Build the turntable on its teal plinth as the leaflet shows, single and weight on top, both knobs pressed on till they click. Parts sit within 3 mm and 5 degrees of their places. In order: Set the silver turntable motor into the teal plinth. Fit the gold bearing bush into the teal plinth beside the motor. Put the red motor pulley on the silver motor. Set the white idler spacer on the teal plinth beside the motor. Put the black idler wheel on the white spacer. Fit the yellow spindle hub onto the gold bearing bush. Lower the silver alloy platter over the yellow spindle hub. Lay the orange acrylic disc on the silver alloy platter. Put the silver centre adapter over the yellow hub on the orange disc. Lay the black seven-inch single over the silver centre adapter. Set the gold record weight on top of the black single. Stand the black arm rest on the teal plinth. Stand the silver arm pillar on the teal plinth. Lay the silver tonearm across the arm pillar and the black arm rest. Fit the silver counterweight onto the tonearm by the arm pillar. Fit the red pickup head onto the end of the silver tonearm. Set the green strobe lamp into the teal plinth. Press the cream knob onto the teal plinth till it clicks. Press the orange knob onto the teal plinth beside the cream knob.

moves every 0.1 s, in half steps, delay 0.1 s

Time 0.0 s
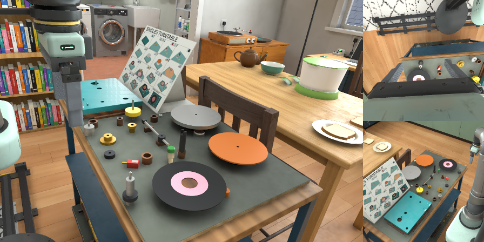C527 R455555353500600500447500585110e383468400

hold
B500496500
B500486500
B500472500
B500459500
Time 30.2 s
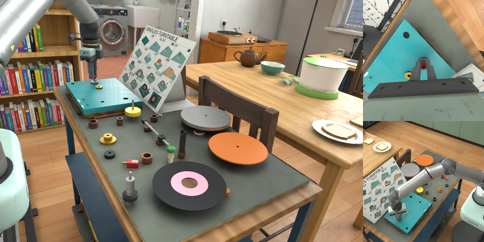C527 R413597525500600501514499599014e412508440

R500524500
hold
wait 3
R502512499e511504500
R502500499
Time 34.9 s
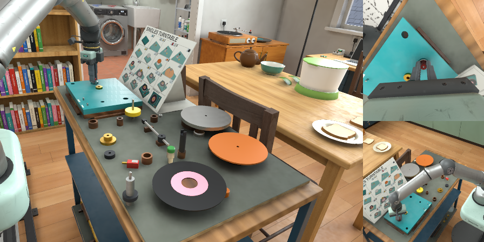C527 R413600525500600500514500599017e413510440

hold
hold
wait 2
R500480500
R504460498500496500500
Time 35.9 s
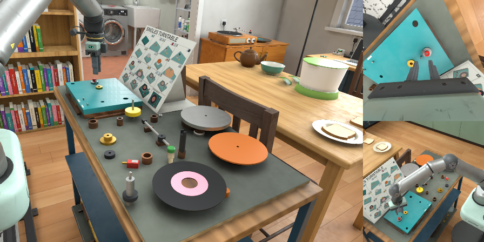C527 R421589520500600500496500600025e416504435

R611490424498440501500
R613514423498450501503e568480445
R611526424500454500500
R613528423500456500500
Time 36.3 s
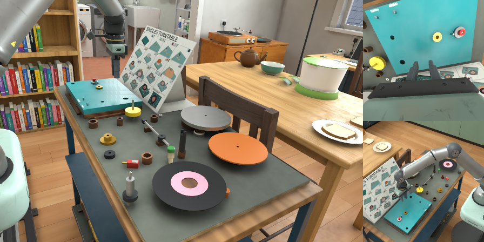C527 R445588504500600500454500589028e429496422

R611530424500458500500
R612532426500456500500
R607536426499448498500
R603542430499442498500
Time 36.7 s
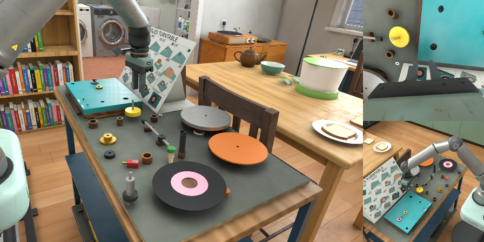C527 R473596485500600500423500564028e446495409

R588540441500444500500e560524461
R567532454500454500500e549522468
R542522471500468500500e531516480
R522512486499482498500e516510491
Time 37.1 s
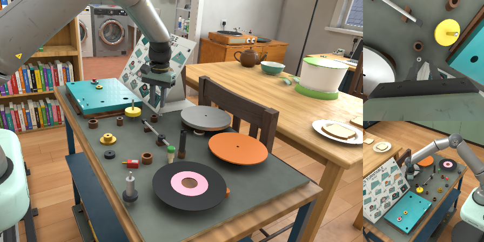C527 R488603474499600500406499534028e456500402

R511504495e506504498
hold
R500500500500500500500
hold
hold
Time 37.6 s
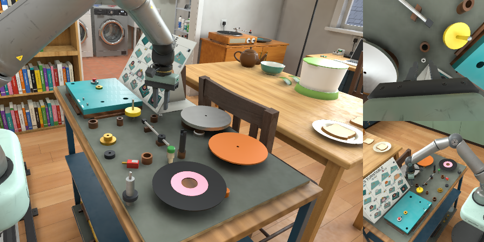C527 R489604474500600500405500531028e457500402

R500518500
R500534500
R502540499
R500536500
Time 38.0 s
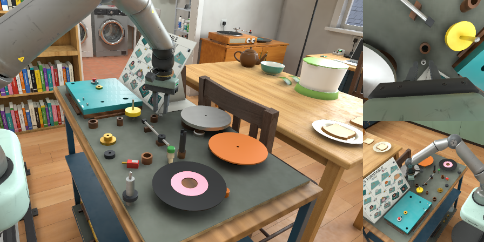C527 R489610474500600500405500531028e458503403

R500522500
R500508500
R500500500
R500500500500500500471
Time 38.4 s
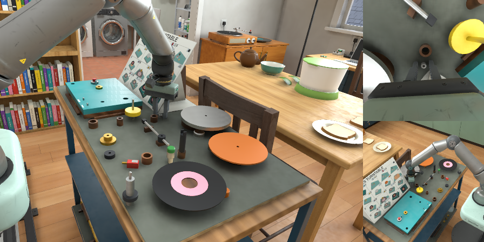C527 R489613474500600500405500531028e459504404

hold
hold
hold
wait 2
R500482500
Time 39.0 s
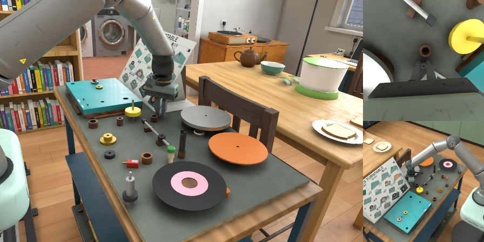C527 R489613474500600500405500531013e459504404

R496462502500498500500
R481442512500488500500
R461434526500478500500
R431442543498470501500
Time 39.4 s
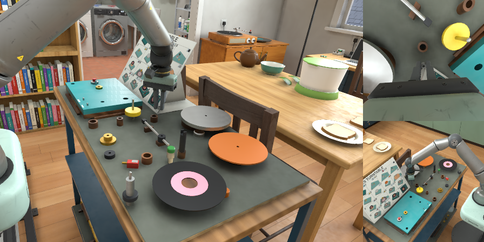C527 R487603476500600500403500525013e457501403

R406458560498466501500
R395472569500466500500
R391478571500468500500
R390482569500468500500e471508543
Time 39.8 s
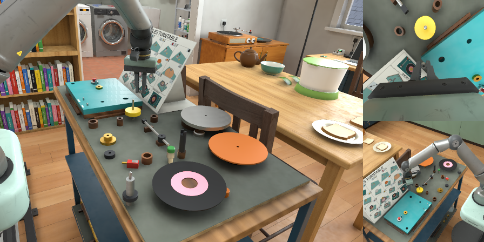C527 R463594490500600500400500497013e447497410

R389482572501468502500
R391482571501470502500
R388484570500470500500
R392488568502468499500
